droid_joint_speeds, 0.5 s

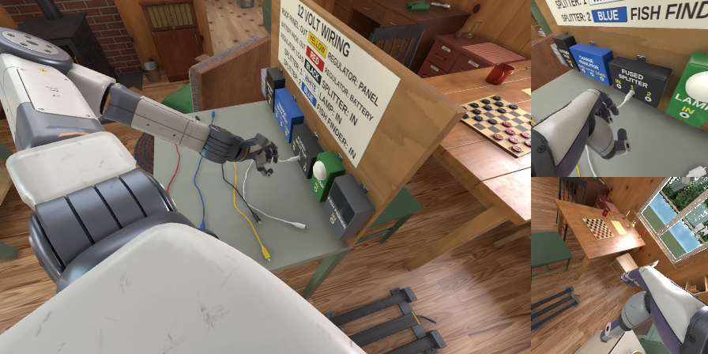R joints 10 117 23 86 115 -86 7, 429 -489 559, 0 0 -100, 100 0 0, 96, tips 15 -12 123, 21 106 124, 4 106 125, -13 107 122, -28 104 102. L joints -14 97 -23 130 11 -31 124, 438 334 99, 21 -44 -87, -91 -41 -1, 16, tips 17 -25 106, 17 -69 108, 6 -43 74, -10 -40 66, -22 -39 59. Torso joints 711. Base. Head 44 52. Camera 105 52 615, 44 43 -79, 69 -72 0

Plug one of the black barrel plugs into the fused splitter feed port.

[-0.01, 0.00, 0.00, 0.00, 0.00, 0.01, 0.00, 0.00, 0.000, 0.000, 0.000, 0.000, 0.000, 0.000, 0.000, 0.000, 0.000, 0.000, 0.000, 0.000, 0.000, 0.000, 0.000, 1.06, 0.05, -1.31, -0.20, -1.13, 1.06, 0.30, 0.83, 0.000, 0.000, 0.000, 0.000, 0.000, 0.000, 0.000, 0.000, 0.000, 0.000, 0.000, 0.000, 0.000, 0.000, 0.000, 0.002, 0.000, 0.000, 0.000, 0.00, 0.00]
